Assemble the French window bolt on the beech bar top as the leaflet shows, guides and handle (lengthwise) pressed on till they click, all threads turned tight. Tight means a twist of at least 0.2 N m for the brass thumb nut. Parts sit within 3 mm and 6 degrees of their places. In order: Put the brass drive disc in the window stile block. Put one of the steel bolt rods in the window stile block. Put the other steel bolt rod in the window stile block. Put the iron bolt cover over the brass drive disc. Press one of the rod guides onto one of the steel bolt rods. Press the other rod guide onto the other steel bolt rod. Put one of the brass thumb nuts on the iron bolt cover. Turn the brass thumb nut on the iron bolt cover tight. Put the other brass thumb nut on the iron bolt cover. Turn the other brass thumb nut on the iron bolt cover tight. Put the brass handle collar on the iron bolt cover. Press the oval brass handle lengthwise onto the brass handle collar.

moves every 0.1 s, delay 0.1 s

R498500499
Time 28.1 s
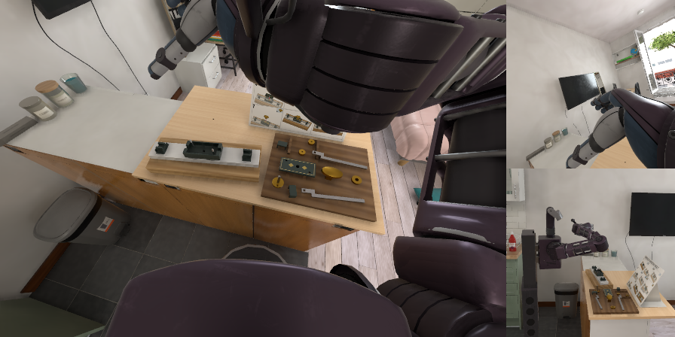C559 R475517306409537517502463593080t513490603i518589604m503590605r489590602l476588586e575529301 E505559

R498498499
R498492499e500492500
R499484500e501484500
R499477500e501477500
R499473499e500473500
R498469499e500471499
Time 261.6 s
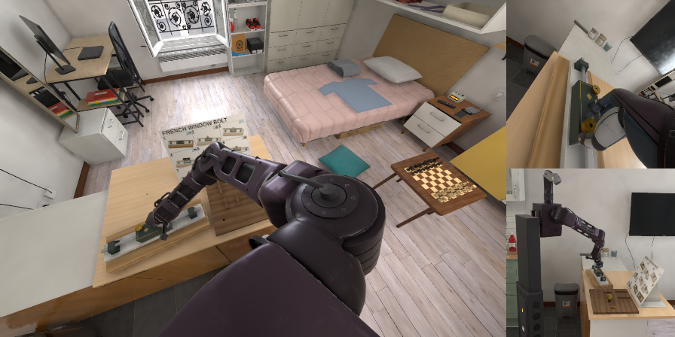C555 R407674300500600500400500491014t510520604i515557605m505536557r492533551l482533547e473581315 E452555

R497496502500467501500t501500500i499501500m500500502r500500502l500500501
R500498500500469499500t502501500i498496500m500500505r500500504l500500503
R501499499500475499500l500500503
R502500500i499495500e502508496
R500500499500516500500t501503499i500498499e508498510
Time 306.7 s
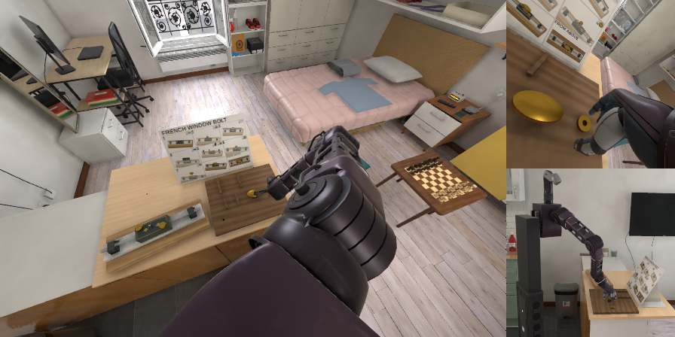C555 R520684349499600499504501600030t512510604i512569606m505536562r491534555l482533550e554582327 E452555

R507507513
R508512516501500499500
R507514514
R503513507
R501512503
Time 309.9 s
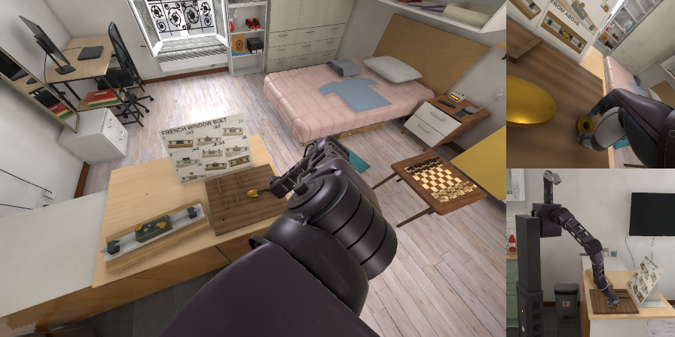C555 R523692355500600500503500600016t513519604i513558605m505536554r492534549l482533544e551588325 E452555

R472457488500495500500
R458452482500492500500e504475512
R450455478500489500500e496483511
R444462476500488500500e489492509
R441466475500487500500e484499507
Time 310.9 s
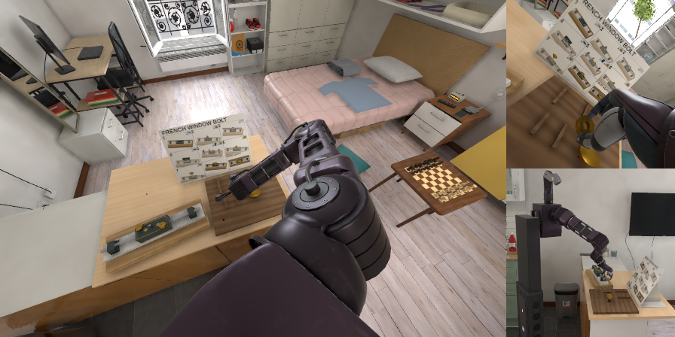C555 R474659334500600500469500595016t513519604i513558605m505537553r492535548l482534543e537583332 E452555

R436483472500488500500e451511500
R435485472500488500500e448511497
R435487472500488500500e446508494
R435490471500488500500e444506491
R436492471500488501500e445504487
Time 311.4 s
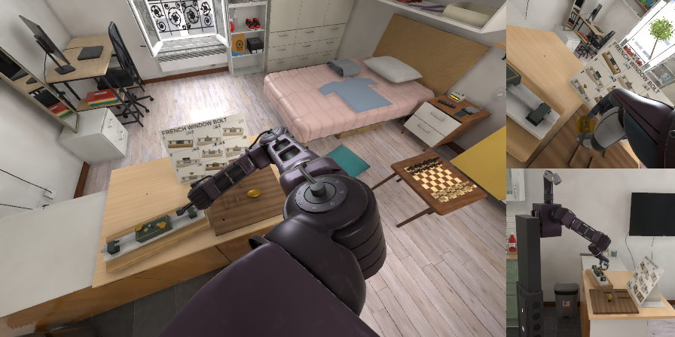C555 R443653321501600500451500587016t513519604i513558605m505537553r492535548l482534543e511588331 E452555

R435495471500488501500e446503483
R435498472500487501500e447502478
R436503471500486500500e449502474
R436508472500484500500e451502470
R439518473500481501500e455504465
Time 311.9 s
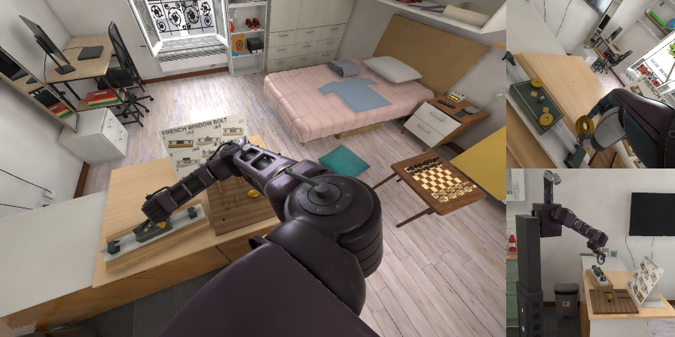C555 R411653308501600500432501573016t513519604i513558605m505537553r492535548l482534543e485589319 E452555

R445526475500480501500t502515496i501487497m500501500r500501499l500501500e460506461
R463529483500483501500
R481526490500488501500
R494517497
hold
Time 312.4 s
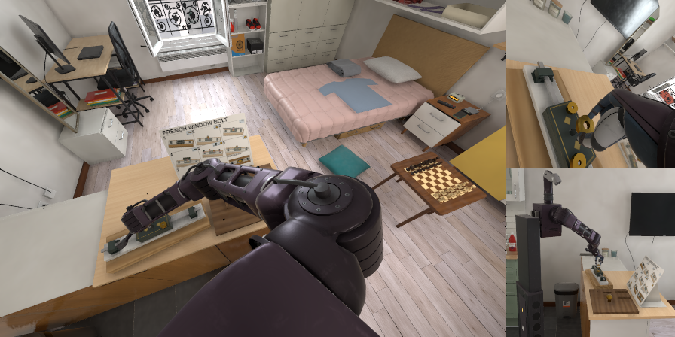C555 R395665300501600500416501555016t513520604i512559605m505538553r492536547l482535543e473592305 E452555

hold
hold
R501500499
R501501499
R502503499
R503505499
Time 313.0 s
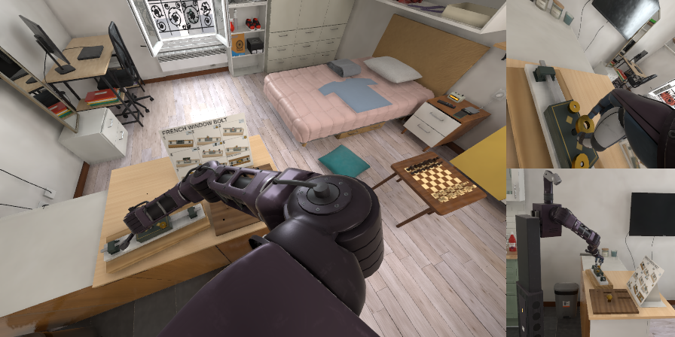C555 R395666301500600500416500555016t513520604i512559605m505538553r492536547l482535543e474593305 E452555

R502506498
R501506499t501513497i502486497r500501500
R500506499
R500505499
R500505498
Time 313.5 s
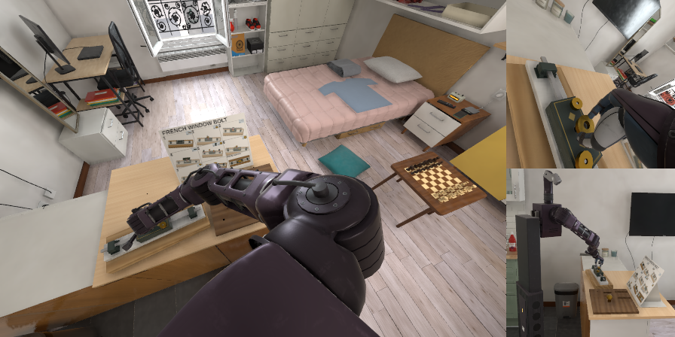C555 R395669301500600500417500555016t513520604i512559606m505538553r492536547l482535543e474594303 E452555

R500505498
R501506499
R501506499
R500506499
R500506499
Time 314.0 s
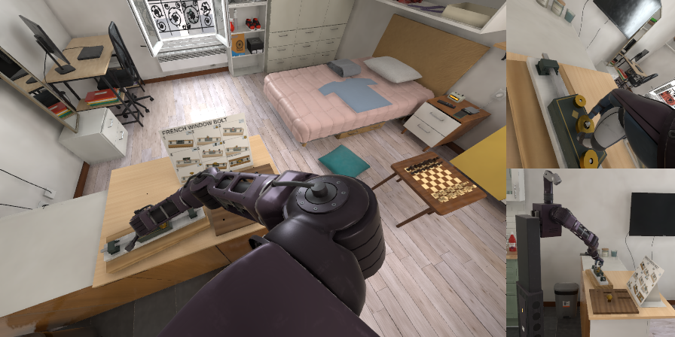C555 R395672301500600500416500555016t513520604i512559606m505538553r492536547l482535543e473596301 E452555

R500506499
R500504499
hold
R500499499
hold
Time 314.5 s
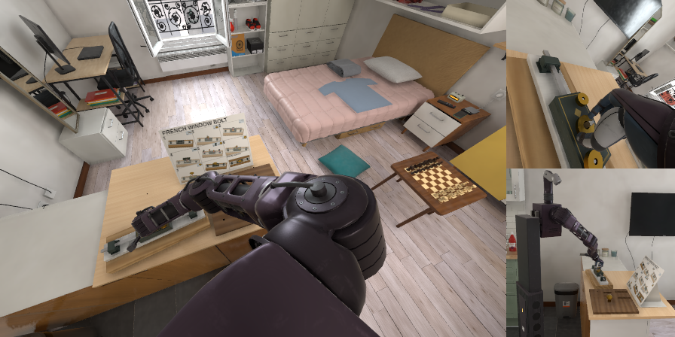C555 R395674301500600500416500555016t513519604i512559606m505538553r492536547l482535543e473596300 E452555

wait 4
R501500499t500511497i502488497
Rt500504499i501496499
Rt500499500i500501500
Rt501497500i500503500
Rt501496500i500505500
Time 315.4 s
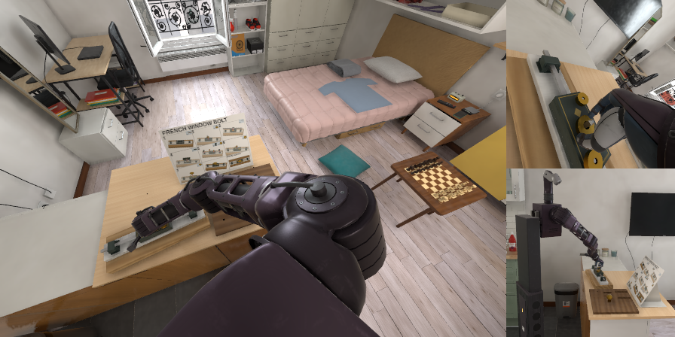C555 R395674301500600500416500555020t513517604i512561606m505538553r492536547l482535543e473596300 E452555

Rt500493500i500508500m500499504r500500502l500500502
Rt499496500i500506500m500500505r500498505l501498504
Ri500503500m500500505r500499503l500499503
R500499499i501500500m500500505r500499505l500499504
R500495499m500499504r500499504l500499503
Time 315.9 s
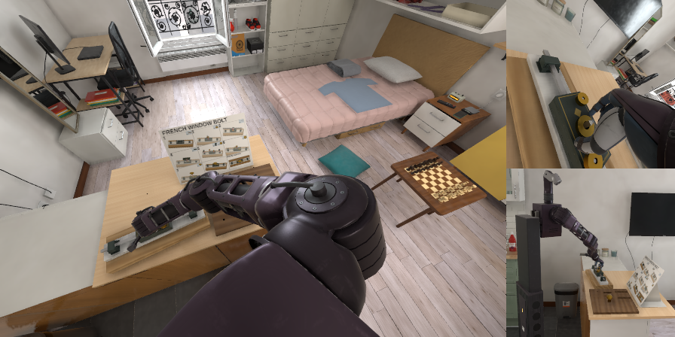C555 R395674301500600500416500555028t513512604i512568606m505538559r492535551l482534547e473596300 E452555

R501491499i500499500m500499503
R511484502500501500500
R525479507499503501500r500500501l501500501
R543480512497507503500
R558486516495510504500t500495501i500505500l500500501e554500543
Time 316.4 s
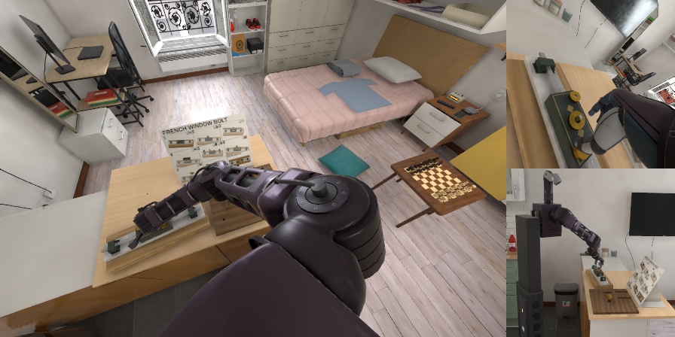C555 R404666303498600499419499558027t513512604i512567606m505537562r492534555l482533550e482595312 E452555

R568492518495512504500t500494501i500506500e561501539
R569495518495512503500t500495500e563500532
R569498516495511503500e565499525
R567498516496510503500e565495519
R568499517496510504500e566492514
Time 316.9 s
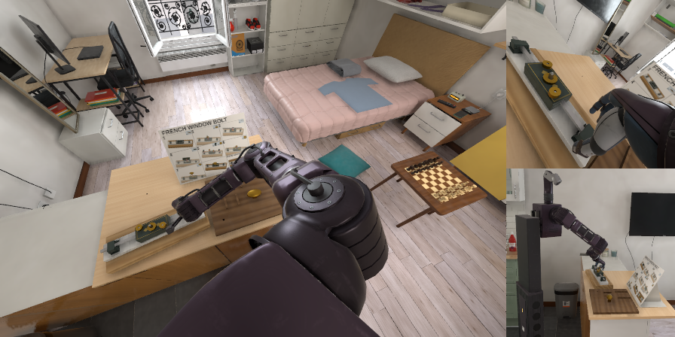C555 R436664311491599492431500573036t513506605i512572606m505537562r492534555l482533550e512594326 E452555

R569500518497510504500e566489510
R569502519497510504500e565485506
R568503519497510504500e562481502
R567504519496510504500e559478499
R566505519496510504500e554476496
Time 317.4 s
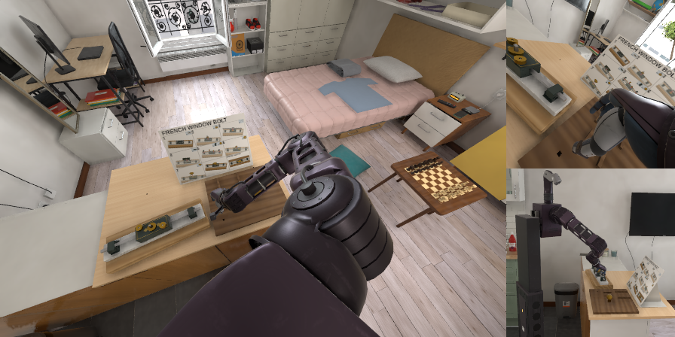C555 R468665321482598489445499583036t513506604i512572606m505537562r492534555l482533550e543587329 E452555

R566507521497511504500e549475494
R565509523497512505500e542476492
R562514526497514507500e533481491
R558519528497516507500
R541521525497515507500
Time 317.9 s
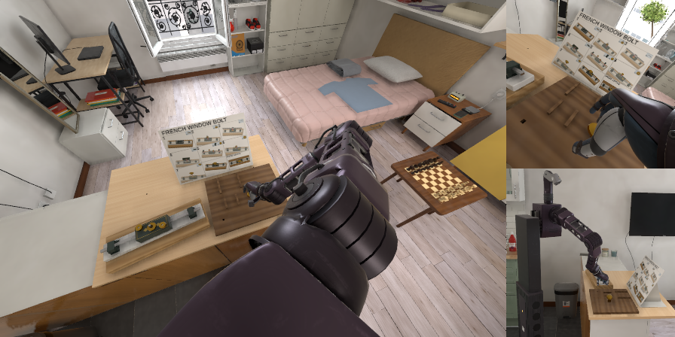C555 R499670333470595489464500593036t513506604i512572606m505537562r492534555l482533550e562577325 E452555

R522520519498512505500
R506513511499507503500
R500506504
R499501501
hold
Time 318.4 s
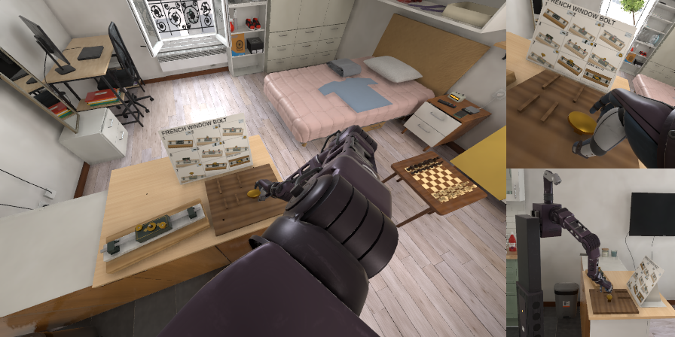C555 R505676339464593490474500597036t513506604i512572606m505537562r492534555l482533550e562579323 E452555

hold
R497501502
R495503506
R492508512
R490513515
R491514513
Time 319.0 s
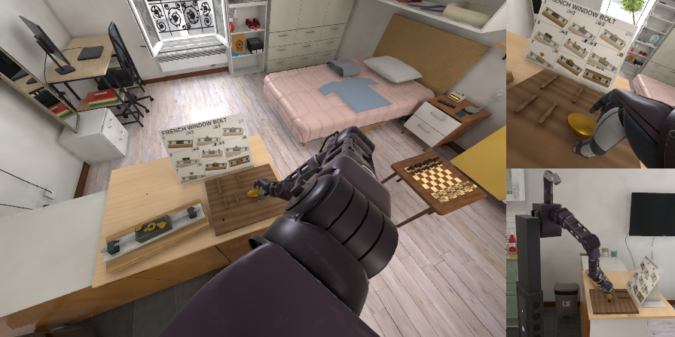C555 R503678342464593490474500597036t513506604i512572606m505537562r492534555l482533550e560582324 E452555

R495512507
R498512502
R500513499
R499511499e499512493
R499508499e501510493
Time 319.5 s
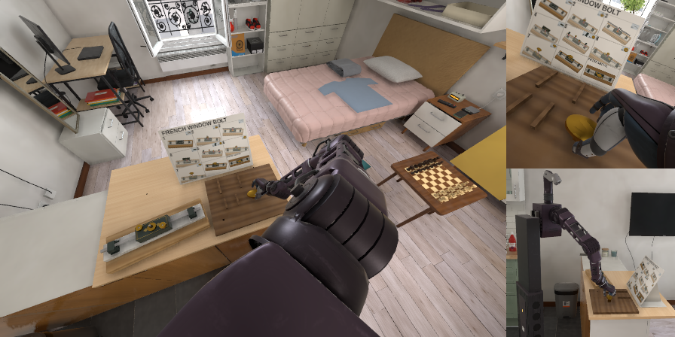C555 R501685345464593490474500597036t513506604i512572606m505537562r492534555l482533550e557588322 E452555

R500504499
hold
hold
R499500500t500506500i500496500
hold
Rt500505500i500496500
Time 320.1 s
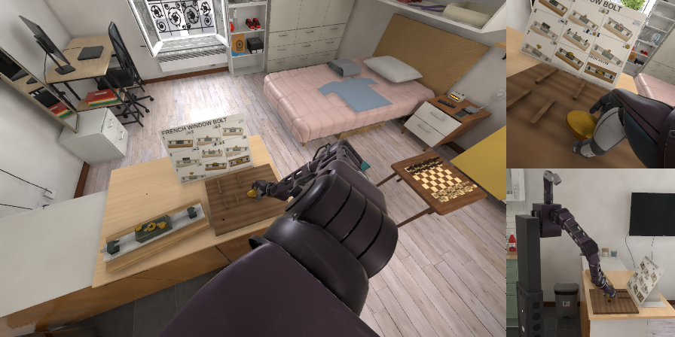C555 R501686345464593490474500597032t513509605i512570606m505537562r492534555l482533550e558589320 E452555

Rt500504500i500496500
Rt500504500i500495500
Ri500495500
Rt500504500i500494500
Ri501494499
